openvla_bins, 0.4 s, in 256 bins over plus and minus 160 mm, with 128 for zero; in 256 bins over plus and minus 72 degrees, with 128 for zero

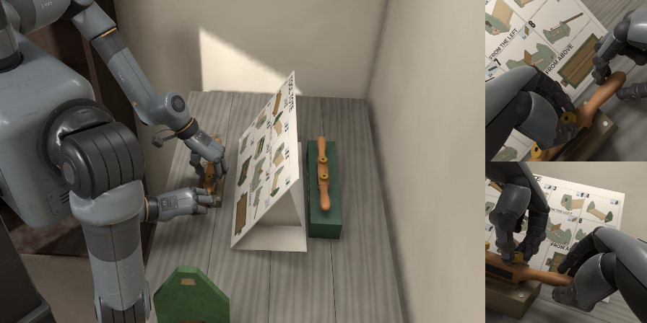R -105 108 1336, 52 22 82, 83 -34 -44, 20, tips 17 27 124, 25 63 125, 6 66 125, -13 41 64. L -92 39 1386, -1 73 69, -95 -22 22, 13, tips 17 -32 123, 25 -61 124, 6 -61 124, -13 -42 57. Base. Camera 1063, 0 -73 -69

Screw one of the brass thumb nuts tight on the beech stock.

128 128 128 128 128 128 48 128 128 128 128 128 128 128 128 128 128 128 128 127 128 128 127 189 185 1 128 128 128 128 128 128 128 128 128 128 128 128 128 128 128
